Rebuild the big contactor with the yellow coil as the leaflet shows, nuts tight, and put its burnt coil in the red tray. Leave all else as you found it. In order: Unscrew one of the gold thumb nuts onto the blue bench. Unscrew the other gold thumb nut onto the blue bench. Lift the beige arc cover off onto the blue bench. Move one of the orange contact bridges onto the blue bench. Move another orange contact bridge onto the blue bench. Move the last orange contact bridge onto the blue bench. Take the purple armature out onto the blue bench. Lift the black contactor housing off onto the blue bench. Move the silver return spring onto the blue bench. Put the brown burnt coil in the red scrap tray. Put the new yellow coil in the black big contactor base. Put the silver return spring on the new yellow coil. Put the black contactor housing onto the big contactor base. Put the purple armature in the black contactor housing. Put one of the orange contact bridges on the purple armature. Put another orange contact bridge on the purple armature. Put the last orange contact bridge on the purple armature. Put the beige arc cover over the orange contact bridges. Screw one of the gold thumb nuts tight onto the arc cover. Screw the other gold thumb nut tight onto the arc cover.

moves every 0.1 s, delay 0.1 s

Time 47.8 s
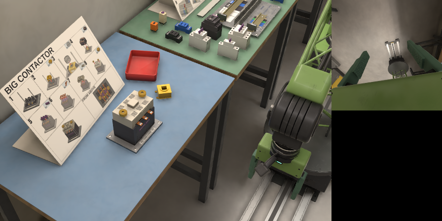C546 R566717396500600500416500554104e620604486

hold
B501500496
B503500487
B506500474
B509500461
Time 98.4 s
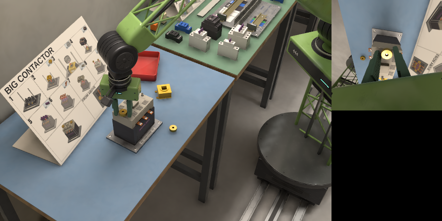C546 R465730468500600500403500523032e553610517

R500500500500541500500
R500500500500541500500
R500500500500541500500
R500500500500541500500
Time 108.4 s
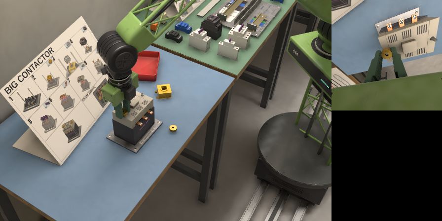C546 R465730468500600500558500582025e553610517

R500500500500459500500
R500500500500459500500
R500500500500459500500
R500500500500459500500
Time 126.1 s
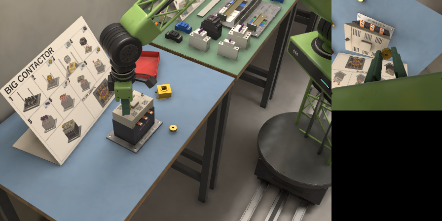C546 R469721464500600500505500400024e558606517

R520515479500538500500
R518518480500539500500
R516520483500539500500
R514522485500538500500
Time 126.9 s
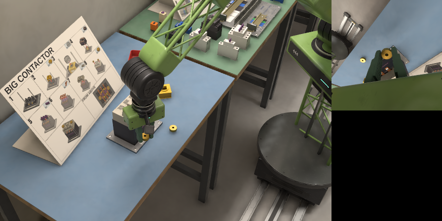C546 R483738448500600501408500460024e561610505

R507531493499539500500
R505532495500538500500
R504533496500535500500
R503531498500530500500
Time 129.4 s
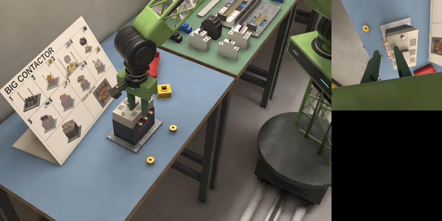C546 R477724469500600500415500552035e562602518

R488507526
R493512516
R497513507500500500500
R499511502
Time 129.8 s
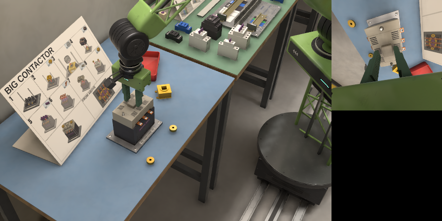C546 R473727478500600500415500553035e559601524

R500507500
hold
hold
R500500500500500500477
hold
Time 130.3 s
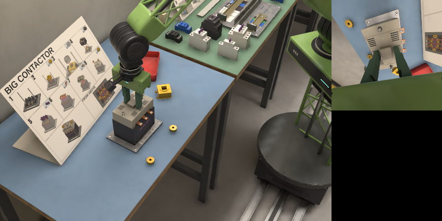C546 R472730479500600500415500553035e558603524

hold
hold
hold
hold
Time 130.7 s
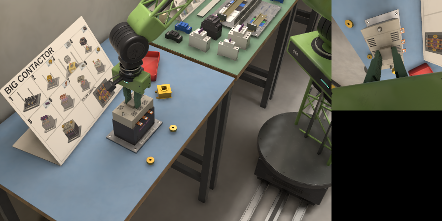C546 R472730479500600500415500553026e557603524

hold
hold
R500489500
R500477500
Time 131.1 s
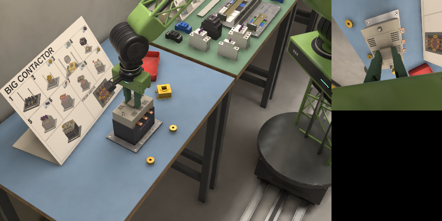C546 R472730479500600500415500553025e557603524

R500465500
R501460500
R506464503
R514472508
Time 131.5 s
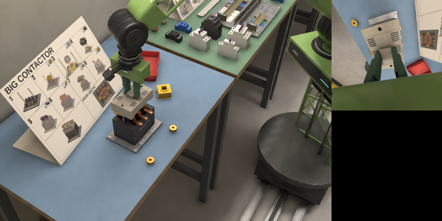C546 R472720479500600500415500553025e562598526

R526486516
R537496523
R541507525
R541516525
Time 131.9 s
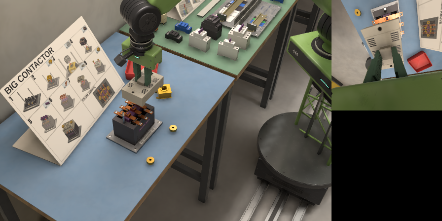C546 R483711485499600500415499553025e571588531

R538524523
R536528522
R532534520
R528537517
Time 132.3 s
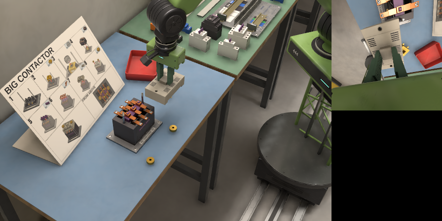C546 R500720495499600500415499553025e578582536

R523541514
R518544511
R512543508
R507538504
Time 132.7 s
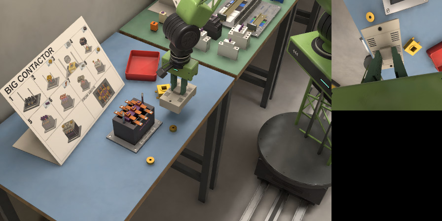C546 R510739501500600500415500553025e574585534

R504528502
R501518501
R501507501
R500502500500500500510
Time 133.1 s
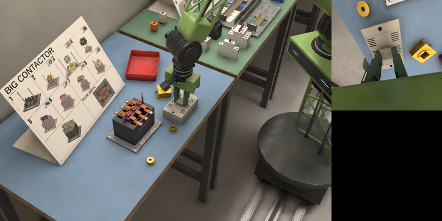C546 R512752502500600500415500553025e567591531

R500500499500500500509
hold
hold
hold
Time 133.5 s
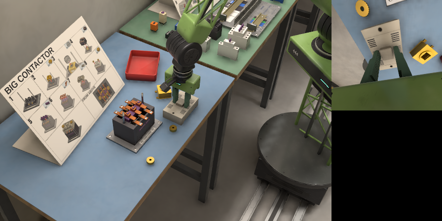C546 R512752502500600500415500553035e567591531

hold
R500486500
R498471500
R491459496
R481457491500500500490
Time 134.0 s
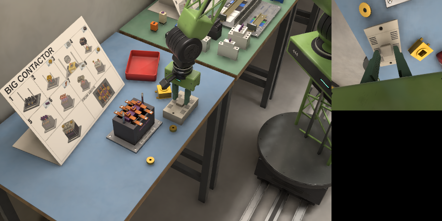C546 R512746502500600500415500553035e571588532

R471460485
R463467481
R457477478
R454485477
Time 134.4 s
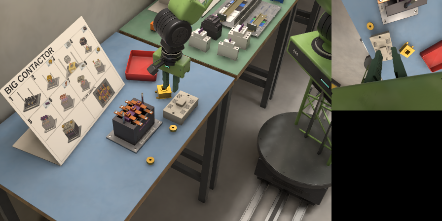C546 R500729497500600500415500553025e574585534

R453495477
R456506479
R469518485
R483526491
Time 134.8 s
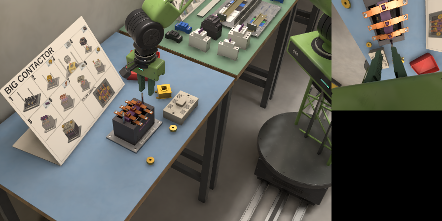C546 R481726487500600500415500553025e564594530

R493524496
R498517499
R501508500
R501503500
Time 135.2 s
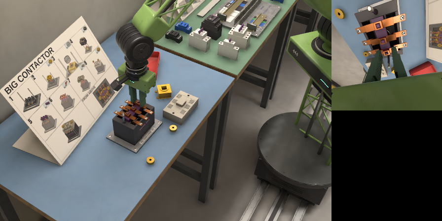C546 R476735485500600500415500553025e558601526

R500501500
R500500500500500500484
hold
R500500500
